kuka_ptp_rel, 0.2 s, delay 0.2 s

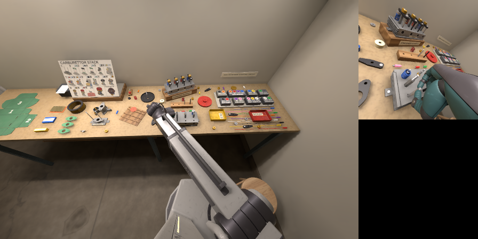R joints -55 84 109 -36 -78 84, 493 453 949, -1 2 -100, 92 -40 -2, 0, tips 18 38 103, 19 56 103, 7 33 70, -8 29 65, -17 31 57. Torso joints 709. Base. Camera 21 197 1678, 54 19 -82, 34 -94 0

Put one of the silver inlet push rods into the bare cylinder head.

PTP_REL {A1 -0.05, A2 -0.39, A3 0.1, A4 -0.06, A5 0.29, A6 0.27}
